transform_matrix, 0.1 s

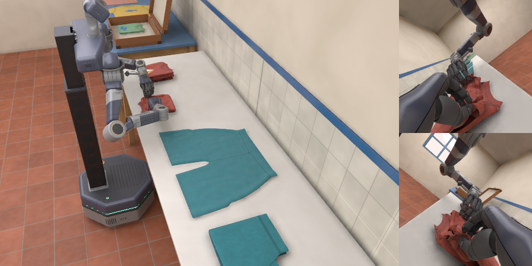R 283 -110 49, 1 59 -81, -4 81 59, 0, tips 17 43 122, 21 57 125, 4 57 124, -12 54 122, -27 55 110. L 283 45 47, 0 -58 -81, 4 81 -58, 0, tips 17 -43 123, 21 -57 126, 4 -56 124, -13 -52 122, -28 -54 109. Base. Camera -24 -1840 1226, 26 74 -62, 95 -33 1
right matrix: -0.999 -0.042 0.005 0.283 -0.031 0.809 0.587 -0.110 -0.029 0.586 -0.810 0.049; gripper: 0.000; thumb: 0.017 0.043 0.122; index: 0.021 0.057 0.125; middle: 0.004 0.057 0.124; ring: -0.012 0.054 0.122; little: -0.027 0.055 0.110
left matrix: -0.999 0.037 0.003 0.283 0.028 0.814 -0.580 0.045 -0.024 -0.579 -0.815 0.047; gripper: 0.000; thumb: 0.017 -0.043 0.123; index: 0.021 -0.057 0.126; middle: 0.004 -0.056 0.124; ring: -0.013 -0.052 0.122; little: -0.028 -0.054 0.109
base: 0.000 0.000 0.000

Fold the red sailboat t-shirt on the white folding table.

right matrix: -0.999 -0.041 0.003 0.281 -0.032 0.825 0.565 -0.109 -0.026 0.564 -0.825 0.046; thumb: 0.017 0.051 0.119; index: 0.021 0.050 0.122; middle: 0.004 0.054 0.123
left matrix: -0.999 0.037 0.003 0.280 0.029 0.829 -0.559 0.044 -0.023 -0.558 -0.829 0.043; thumb: 0.017 -0.054 0.118; index: 0.021 -0.048 0.122; middle: 0.004 -0.054 0.123
